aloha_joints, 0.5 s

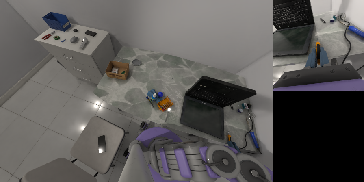R joints 49 25 29 18 45 25 30, 367 -445 19, 89 27 -37, 29 -96 1, 15. Torso joints 18. Base. Camera 24 169 797, 38 25 -89, 54 -84 0
[0.859, 0.437, 0.504, 0.308, 0.783, 0.444, 0.515, 0.16, 0.018, 0.000, 0.000, 0.000]

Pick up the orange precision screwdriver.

[0.860, 0.437, 0.504, 0.308, 0.782, 0.444, 0.518, 0.29, 0.018, 0.000, 0.000, 0.000]
